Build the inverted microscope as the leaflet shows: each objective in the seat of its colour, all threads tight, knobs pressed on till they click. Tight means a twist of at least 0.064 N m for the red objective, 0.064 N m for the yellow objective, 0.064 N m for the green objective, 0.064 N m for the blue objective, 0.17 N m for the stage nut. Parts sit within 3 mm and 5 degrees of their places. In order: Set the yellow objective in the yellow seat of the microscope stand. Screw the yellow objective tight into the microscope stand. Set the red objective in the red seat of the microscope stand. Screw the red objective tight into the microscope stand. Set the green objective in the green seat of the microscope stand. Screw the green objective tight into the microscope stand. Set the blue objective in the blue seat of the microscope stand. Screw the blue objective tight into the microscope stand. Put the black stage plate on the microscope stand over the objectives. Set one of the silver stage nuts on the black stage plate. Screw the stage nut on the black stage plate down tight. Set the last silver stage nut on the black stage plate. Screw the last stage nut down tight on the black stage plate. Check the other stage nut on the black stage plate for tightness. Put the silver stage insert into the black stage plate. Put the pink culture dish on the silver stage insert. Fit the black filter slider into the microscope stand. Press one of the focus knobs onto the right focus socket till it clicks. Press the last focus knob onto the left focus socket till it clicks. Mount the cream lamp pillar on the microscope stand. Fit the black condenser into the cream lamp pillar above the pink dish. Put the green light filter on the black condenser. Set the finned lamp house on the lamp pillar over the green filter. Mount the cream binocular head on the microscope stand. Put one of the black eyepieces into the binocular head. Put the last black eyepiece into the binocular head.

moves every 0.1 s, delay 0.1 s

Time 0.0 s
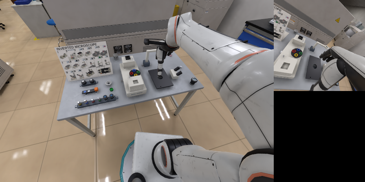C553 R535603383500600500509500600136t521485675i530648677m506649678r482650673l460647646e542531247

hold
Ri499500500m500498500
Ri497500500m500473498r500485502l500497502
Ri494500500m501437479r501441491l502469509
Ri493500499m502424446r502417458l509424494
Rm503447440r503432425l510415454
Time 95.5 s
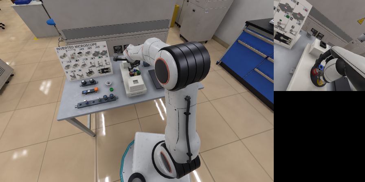C553 R488652423501600500501500600000t505552677i538580678m510564599r486559589l469558580e526541304

Rt505504500i496496500
Rt505503500
Rt505501500i496497499
Rt507500499i496498498
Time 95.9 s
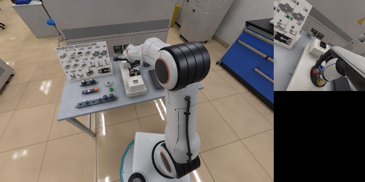C553 R488652423501600500501500600000t507553677i535580679m510564599r486559589l469558580e526541304

Rt508500499i494499498
Rt510500499i494499498
Rt510501499i493498498
Rt511502500i494496499
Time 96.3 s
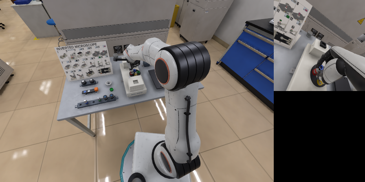C553 R489652423501600500501500600004t512549676i528585678m510564599r486559589l469558580e526541304

Rt510503500i495495499
Rt507499501i497499500
Rt504497499i499502499
Rt503496499i500504499
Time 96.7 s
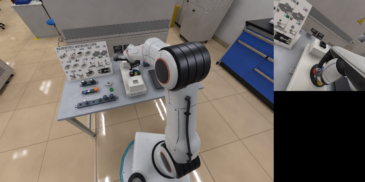C553 R488652423501600500501500600009t520545677i522587679m510564599r486559589l469558580e526541304

Rt498497499i502503499
Rt491500500i508500500
Rt486504500i513495500
Rt486508500i514492500
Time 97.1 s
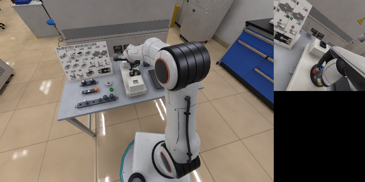C553 R488652423501600500501500600010t512544676i531588678m510564599r486559589l469558580e526541304

Rt492508500i508492500
R501499499t498508500i501494500
Rt503507500i496494499
Rt505506500i496494499
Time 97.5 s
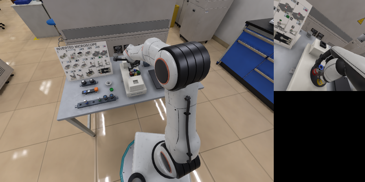C553 R488652423501600500501500600000t505553677i538579678m510564599r486559589l469558580e526541304

Rt505503500i497496499
Rt505502500i497497499
Rt507501500i496498499
Rt508500499i495499498
Rt510499499i493499498
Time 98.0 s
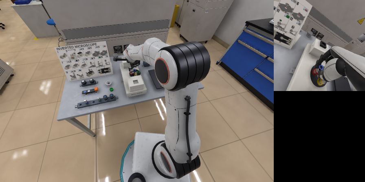C553 R488652423501600500501500600000t507553677i534581679m510564599r486559589l469558580e526541304

Rt511500499i493498498
Rt511501500i493497499
Rt510503500i494496499
Rt509504499
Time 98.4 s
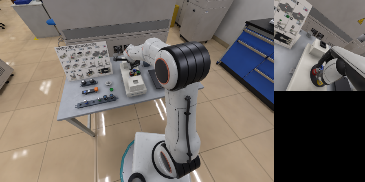C553 R489652423501600500501500600005t514548677i525586679m510564599r486559589l469558580e526541304

Rt506502499i499496499
Rt504499499i500500499
Rt502496500i500503499
Rt502496500
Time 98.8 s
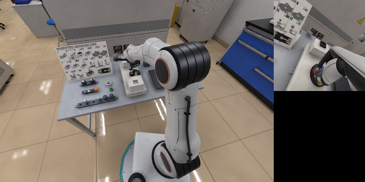C553 R488652423501600500501500600009t520545676i522587678m510564599r486559589l469558580e526541304

Ri500502500
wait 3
Rm500499502r500499501l500500501
Rt500501500i499501500m499500503r499500503l500500502
Rm499500503r499500503l500500502
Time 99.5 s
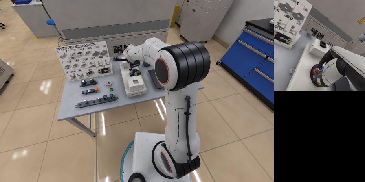C553 R488652423501600500501500600013t521542676i522589678m510563600r486558589l469558580e526541304

Rt500504500i500496500m499499505r500499504l501498504
Rt500505500
Ri500495500
Rt500501500i500498500
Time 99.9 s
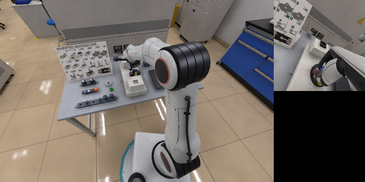C553 R488652423501600500501500600008t521545677i522587678m509562606r486557594l470556584e526541304

Rt501507498i501492498m500500497r500500498l500500498
Rt501514496i502486495m500499495r500500496l501500496
Rt502517495i503483494r500500496
Rm500500495r500500496l501501496
Rt502517495i503483495m500500495r500500496l501501496
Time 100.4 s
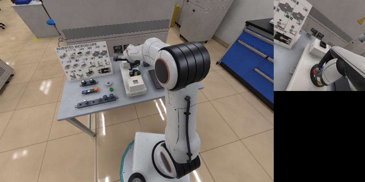C553 R488652423501600500501500600005t522547676i522585678m509561601r486557590l470556581e526541304

Rt501517495m500500496r500500496
Rm500500496r500501496l500501497
R500499499500502500500m500500496r499501496l500501497
R500499499500505500500
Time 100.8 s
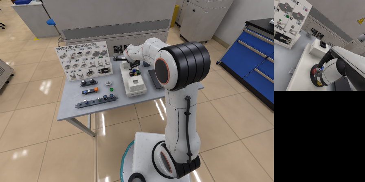C553 R488652423501600500501500600005t522547676i523585678m509562595r486558585l470557576e526541304

R500499498500508500500m500500496r499501496l500501497
R500499498500509500500
R500499499500509500500t503517495i502483494m500501497r500502498l500501498
R501499499500509500500
